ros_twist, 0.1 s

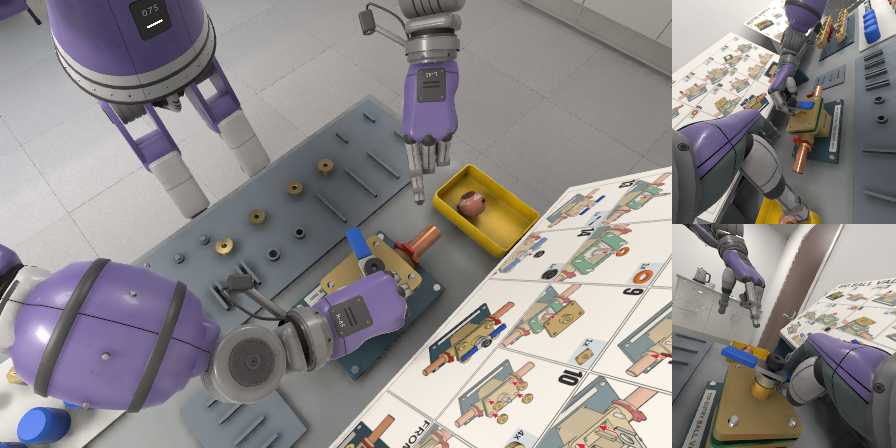R 567 -3 97, -1 51 -86, 37 80 47, 0, tips 16 46 121, 24 52 124, 5 41 118, -11 43 55. L 472 148 146, 20 0 -98, -67 73 -13, 72, tips 15 13 123, 15 -106 124, 6 -44 75, -10 -40 66. Base. Camera 655 -160 605, -37 30 -88, 66 75 -2

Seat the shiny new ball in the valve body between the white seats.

right_twist: {linear: {x: -0.004, y: 0.017, z: 0.010}, angular: {x: 0.02, y: -0.07, z: 0.51}}
right_gripper: {position: 0.000}
right_thumb: {thumb_x: 0.000, thumb_y: 0.000, thumb_z: 0.000}
right_index: {index_x: 0.000, index_y: 0.000, index_z: 0.000}
right_middle: {middle_x: 0.000, middle_y: 0.000, middle_z: 0.000}
right_ring: {ring_x: 0.000, ring_y: 0.000, ring_z: 0.000}
left_twist: {linear: {x: 0.000, y: 0.000, z: 0.000}, angular: {x: 0.00, y: 0.00, z: 0.00}}
left_gripper: {position: 0.072}
left_thumb: {thumb_x: 0.000, thumb_y: 0.000, thumb_z: 0.000}
left_index: {index_x: 0.000, index_y: 0.000, index_z: 0.000}
left_middle: {middle_x: 0.000, middle_y: 0.000, middle_z: 0.000}
left_ring: {ring_x: 0.000, ring_y: 0.000, ring_z: 0.000}
cmd_vel: {linear: {x: 0.000, y: 0.000}, angular: {z: 0.00}}
